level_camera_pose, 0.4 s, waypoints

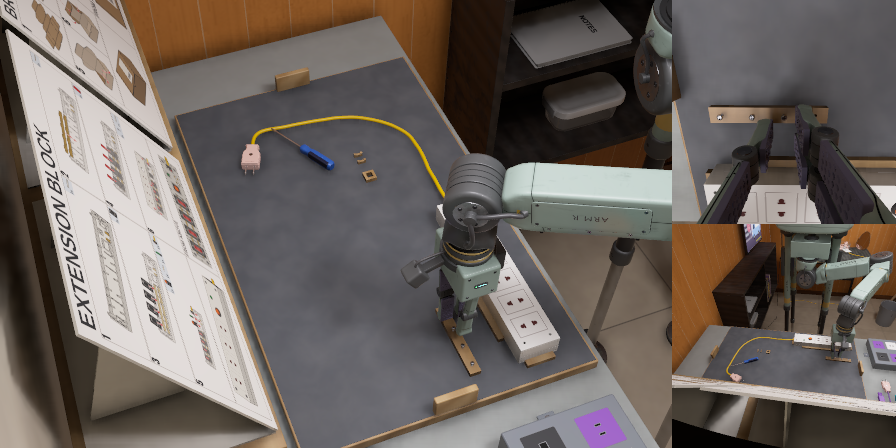R 142 1067 742, 0 100 0, -34 0 94, 19. Base. Camera 1124, -2 76 65, 100 2 0
R536767436500600500466500594019 B500500500

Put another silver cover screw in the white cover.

R536770436500600500466500594014
